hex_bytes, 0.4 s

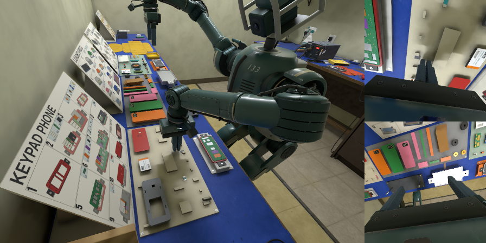R -141 200 945, 0 100 0, -30 0 95, 110. L 3 457 464, 0 100 1, -95 0 -31, 3. Base. Camera 480, 3 59 81, 100 -5 0

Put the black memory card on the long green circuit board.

80080080080080080000080780A88D8018017C8F05800800800
